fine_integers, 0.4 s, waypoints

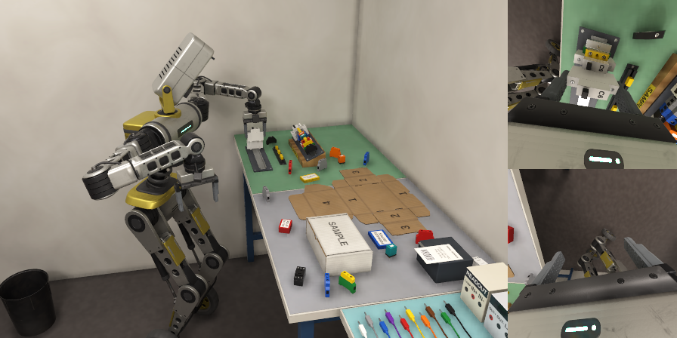R 311 -301 175, 0 0 -100, -67 -74 0, 110. L 203 502 97, 0 -1 -100, 86 50 0, 79. Base. Camera 951 -1392 896, -34 83 -44, 93 36 -4
31107,-30090,17489,-29274,11351,-11,11000,20259,50154,9661,15638,27182,-75,7899,0,0,0

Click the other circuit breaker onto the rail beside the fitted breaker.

31110,-30095,17486,-29275,11351,-12,11000,20172,50268,5253,15526,27241,-35,6899,-1,-5,3
